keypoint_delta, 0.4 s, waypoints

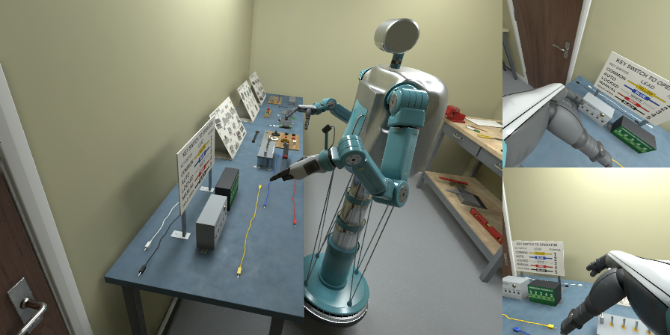R 272 453 1361, -44 64 -63, -90 -34 28, 96, tips 15 -12 123, 21 106 124, 4 100 125. L 149 428 784, -34 56 76, 78 -29 56, 72, tips 15 12 123, 16 -105 124, 6 -44 75. Base. Camera 770, 4 48 88, 100 -8 0

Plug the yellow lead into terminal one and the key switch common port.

R500500500478492507522508493i495500500m502443452 L500500500496501497503499502t500500500i500500500m500500500
